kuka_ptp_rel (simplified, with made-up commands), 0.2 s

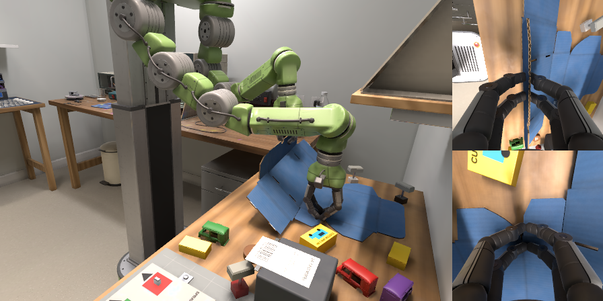R joints -11 39 7 50 142 115 -28, 631 -89 798, 2 0 -100, -100 -1 -2, 0, tips 19 -9 145, 18 4 145, -18 5 144, -18 -8 145. L joints -19 -23 73 73 115 149 -45, 466 83 932, 17 0 -98, 98 -1 17, 0, tips 18 4 145, 18 -8 145, -18 -7 146, -18 5 145. Torso joints 694. Base. Camera 732 -763 1199, -49 80 -34, 85 53 3

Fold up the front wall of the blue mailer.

R: PTP_REL {A1 -0.01, A2 0.94, A3 -2.29, A4 1.15, A5 0.17, A6 -0.33, A7 0.18}
L: PTP_REL {A1 2.11, A2 10.15, A3 2.22, A4 -14.41, A5 -0.06, A6 1.53, A7 -2.86}
SET_torso({t1 2.9})
